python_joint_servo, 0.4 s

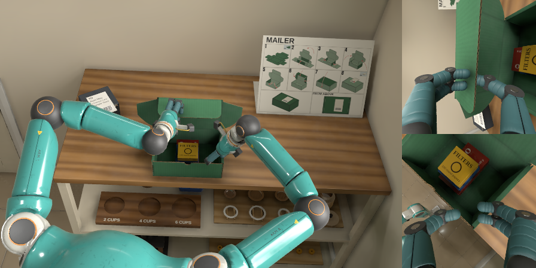R joints 108 73 -56 99 -78 77 -96, 579 -153 89, 16 39 -91, 85 -53 -7, 28, tips 0 -23 130, 12 21 130, -12 22 131. L joints 143 47 -90 112 -137 85 -74, 627 -14 217, 92 -4 -38, -38 -8 -92, 2, tips 0 11 132, 12 -6 128, -12 -10 128. Torso joints 299. Base. Camera -358 -273 1234, 66 12 -74, 23 -97 4
right.servo_j([1.876, 1.278, -0.982, 1.726, -1.367, 1.351, -1.669])
right.gripper.move(0.028)
right.move_thumb(0.000, -0.023, 0.130)
right.move_index(0.012, 0.021, 0.130)
right.move_middle(-0.012, 0.022, 0.131)
left.servo_j([2.495, 0.817, -1.563, 1.948, -2.398, 1.487, -1.292])
left.gripper.move(0.002)
left.move_thumb(0.000, 0.011, 0.132)
left.move_index(0.012, -0.006, 0.128)
left.move_middle(-0.012, -0.010, 0.128)
torso.move(0.299)
base.move(0.000, 0.000, 0.000)

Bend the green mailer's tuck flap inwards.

right.servo_j([1.864, 1.272, -0.987, 1.715, -1.362, 1.345, -1.679])
right.gripper.move(0.031)
right.move_thumb(0.000, -0.023, 0.129)
right.move_middle(-0.012, 0.029, 0.135)
left.servo_j([2.404, 0.772, -1.702, 1.945, -2.725, 1.509, -1.181])
left.gripper.move(0.000)
left.move_thumb(0.000, -0.006, 0.117)
left.move_index(0.012, 0.002, 0.125)
left.move_middle(-0.012, 0.004, 0.123)
